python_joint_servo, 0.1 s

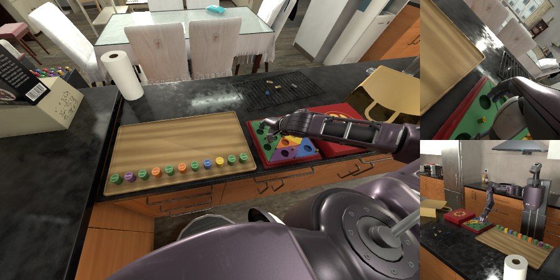R joints 88 94 -114 126 38 -48 62, 385 -364 58, 0 -4 -100, 99 -13 0, 65, tips 13 0 105, 20 78 105, 6 78 105, -9 34 52, -18 33 47. Torso joints 667. Base. Head -19 56. Camera 118 -26 547, 54 -18 -83, -32 -95 0
arm.servo_j([1.539, 1.637, -1.992, 2.205, 0.658, -0.830, 1.081])
arm.gripper.move(0.065)
arm.move_thumb(0.013, 0.000, 0.105)
arm.move_index(0.020, 0.078, 0.105)
arm.move_middle(0.006, 0.078, 0.105)
arm.move_ring(-0.009, 0.034, 0.052)
arm.move_little(-0.018, 0.033, 0.047)
torso.move(0.667)
base.move(0.000, 0.000, 0.000)
head.move(-0.325, 0.970)

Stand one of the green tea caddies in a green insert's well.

arm.servo_j([1.630, 1.675, -2.039, 2.285, 0.764, -0.800, 0.871])
arm.move_thumb(0.013, 0.001, 0.105)
arm.move_middle(0.006, 0.079, 0.105)
arm.move_ring(-0.009, 0.034, 0.053)
arm.move_little(-0.018, 0.034, 0.047)
torso.move(0.666)
